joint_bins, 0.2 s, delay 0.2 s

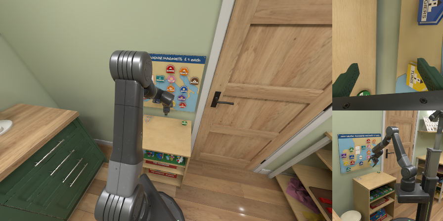R joints 51 42 82 23 23 -119, 436 -510 177, 47 -34 -81, 61 -54 58, 92. Torso joints 451. Base. Head -40 40. Camera -104 -57 742, 59 -49 -64, -64 -77 0

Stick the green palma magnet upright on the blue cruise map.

138 146 109 108 156 141 212 128 128 128 128 128 128
